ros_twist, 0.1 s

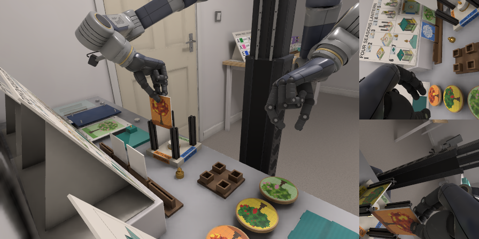R 425 -87 996, -10 41 -91, -99 -16 3, 0, tips 15 39 124, 24 53 126, 6 52 125, -10 42 56, -22 42 51. L 360 259 986, 42 22 -88, -58 81 -8, 22, tips 15 -28 124, 23 -65 125, 6 -65 125, -10 -40 66, -21 -39 60. Base. Camera 814 391 1204, -63 -65 -42, -69 72 -6

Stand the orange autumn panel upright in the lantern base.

right_twist: {linear: {x: 0.000, y: -0.001, z: -0.093}, angular: {x: 0.00, y: 0.00, z: 0.00}}
right_gripper: {position: 0.000}
right_thumb: {thumb_x: 0.000, thumb_y: 0.000, thumb_z: 0.000}
right_index: {index_x: 0.000, index_y: 0.000, index_z: 0.000}
right_middle: {middle_x: 0.000, middle_y: 0.000, middle_z: 0.000}
right_ring: {ring_x: 0.000, ring_y: 0.000, ring_z: 0.000}
right_little: {little_x: 0.000, little_y: 0.000, little_z: 0.000}
left_twist: {linear: {x: 0.000, y: 0.000, z: 0.000}, angular: {x: 0.00, y: 0.00, z: 0.00}}
left_gripper: {position: 0.022}
left_thumb: {thumb_x: 0.000, thumb_y: 0.000, thumb_z: 0.000}
left_index: {index_x: 0.000, index_y: 0.000, index_z: 0.000}
left_middle: {middle_x: 0.000, middle_y: 0.000, middle_z: 0.000}
left_ring: {ring_x: 0.000, ring_y: 0.000, ring_z: 0.000}
left_little: {little_x: 0.000, little_y: 0.000, little_z: 0.000}
cmd_vel: {linear: {x: 0.000, y: 0.000}, angular: {z: 0.00}}
